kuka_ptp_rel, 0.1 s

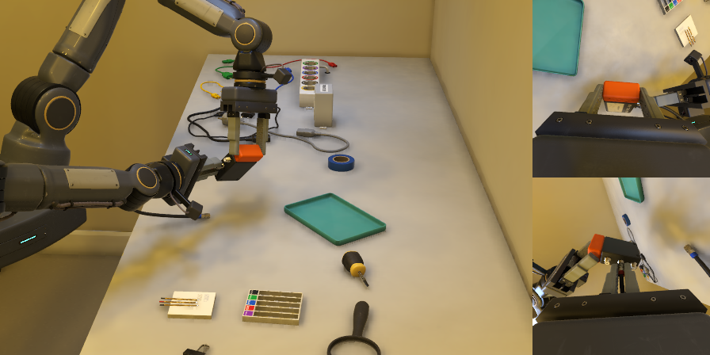R joints -12 87 51 81 56 12 155, 366 376 136, -13 98 -16, -37 -20 -91, 10. L joints 85 21 60 95 -17 62 -29, 403 438 164, 21 -28 -94, -11 -96 26, 59. Torso joints 480. Camera 1526 -701 809, -63 67 -40, 73 69 0

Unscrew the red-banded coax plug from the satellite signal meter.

R: PTP_REL {A1 -0.02, A2 0.00, A3 0.12, A4 0.02, A5 -0.18, A6 -0.29, A7 -0.43}
R: GRIP(0.0)
L: GRIP(49.7)
